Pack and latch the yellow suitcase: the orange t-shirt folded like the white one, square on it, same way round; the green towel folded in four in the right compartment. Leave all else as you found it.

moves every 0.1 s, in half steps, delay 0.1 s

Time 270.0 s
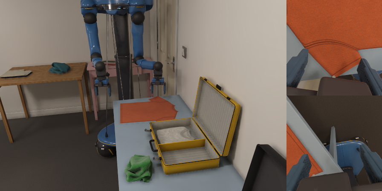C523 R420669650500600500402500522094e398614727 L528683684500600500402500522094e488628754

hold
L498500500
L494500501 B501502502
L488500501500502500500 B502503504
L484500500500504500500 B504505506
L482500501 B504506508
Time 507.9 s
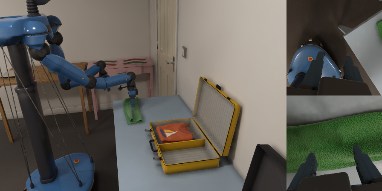C523 R475691649500600500516500401069e408624606 L419677697509599511581500441039e343652677

R502524500
R502526500
R500524500500502502500
R500518500
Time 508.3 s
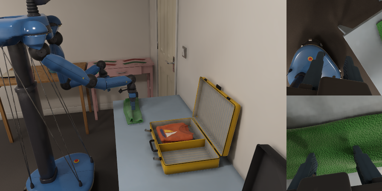C523 R475697649500600500516500401069e409623606 L419677697509599511581500441039e343652677

R502512500
hold
hold
hold
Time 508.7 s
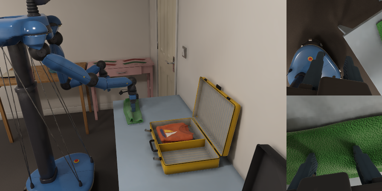C523 R475700649499600500515500401069e411621607 L419677697509599511581500441039e343652677

hold
hold
R500504500
hold
R500502500
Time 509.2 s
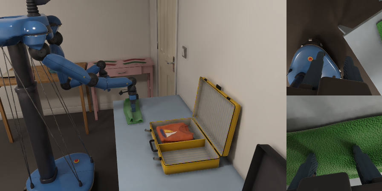C523 R475700649499600500515500401069e411621607 L419677697509599511581500441039e343652677

R500502500
hold
R500502500
hold
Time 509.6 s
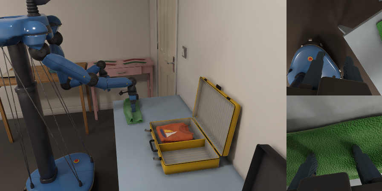C523 R475701649499600500515500401069e411621607 L419677697509599511581500441039e343652677

R500502500
R500504500
R500504500500500500495
hold
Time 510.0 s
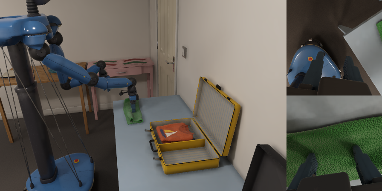C523 R475701649499600500515500401069e411620607 L419677697509599511581500441039e343652677

R498504499
hold
R500504500
hold
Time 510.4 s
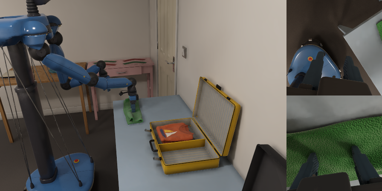C523 R475702649499600500515500401064e411620607 L419677697509599511581500441039e343652677

R498504499
R498506499
R498506499500500500494
hold
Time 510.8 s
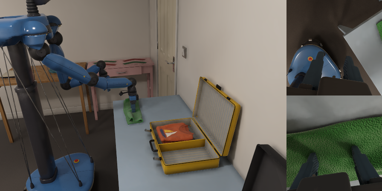C523 R475702649499600500515500401059e411620607 L419677697509599511581500441039e343652677

hold
hold
R498506499500500500494
hold
R498504499500500500497
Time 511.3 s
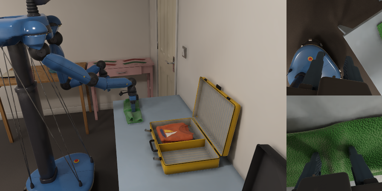C523 R475702649500600500515500401053e411621607 L419677697509599511581500441039e343652677

hold
R498506499499500502496
hold
R498504499500500500493
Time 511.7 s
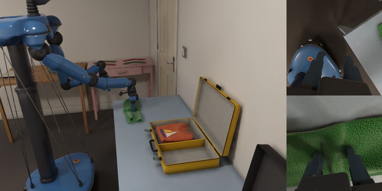C523 R475702649500600500515500401047e411620607 L419677697509599511581500441039e343652677

hold
hold
hold
R498506499500500502494
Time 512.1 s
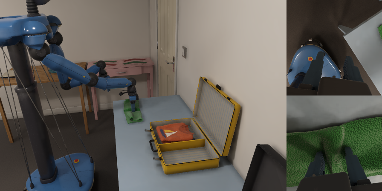C523 R475702649500600500515500401040e411621607 L419677697509599511581500441039e343652677

hold
R500504498498500500493
hold
R498504500500500500494
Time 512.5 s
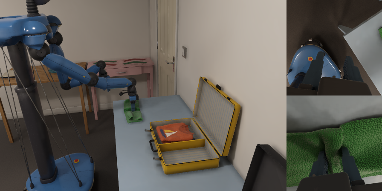C523 R475702649500600500515500401029e411620607 L419677697509599511581500441039e343652677

hold
R498506499500500500490
R498504499500500500490
R498504499500500502492
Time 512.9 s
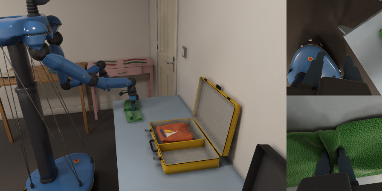C523 R475702649500600500515500401016e411620607 L419677697509599511581500441039e343652677

R498506499500500502492
R498506499500500500492
hold
R498504499498500500493
